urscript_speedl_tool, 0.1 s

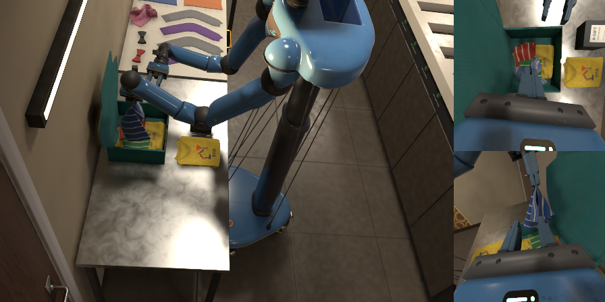R -165 1378 1407, -21 18 -96, -98 0 21, 35. L -223 1335 1274, -2 90 42, 98 11 -18, 2. Base. Camera 1653, 10 79 61, 99 -13 0

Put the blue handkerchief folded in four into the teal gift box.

speedl(in_tool([0.029, 0.034, 0.060, 0.01, -0.14, 0.04]), a=5) # right
rq_move(157) # right
speedl(in_tool([0.000, 0.000, 0.000, 0.00, 0.00, 0.00]), a=5) # left
rq_move(255) # left
set_base([0.000, 0.000, 0.00])
